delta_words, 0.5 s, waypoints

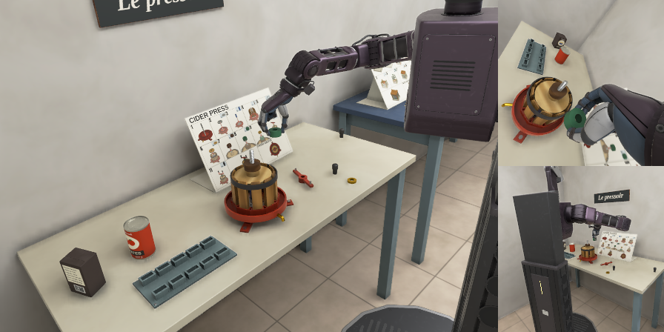R 40 441 1049, 0 100 -1, -99 0 -11, 28, tips 13 17 104, 20 58 105, 6 58 105, -9 35 47, -18 35 43. Base. Camera 670, -4 47 88, 100 8 0

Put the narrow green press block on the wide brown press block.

R left 71 up 3 near 60 ccw 10 close 15t500512498i499493499m500495499r500500500l500500500 B500500500
